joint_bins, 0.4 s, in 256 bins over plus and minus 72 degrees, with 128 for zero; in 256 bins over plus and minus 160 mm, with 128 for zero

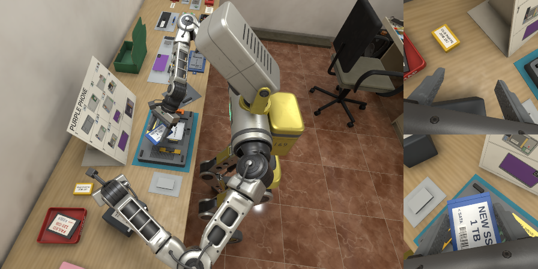R joints 107 40 -119 131 -125 45 60, 391 -42 129, 40 44 -81, 74 -67 1, 69. L joints 60 56 -59 101 -101 63 -8, 530 204 129, 41 -42 -81, -72 -69 -1, 79. Torso joints 392. Base. Camera 236 531 951, -4 -58 -82, -100 -2 6

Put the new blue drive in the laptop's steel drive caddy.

133 152 120 132 163 112 58 141 123 133 127 153 133 129 124 182 128 128 128 128
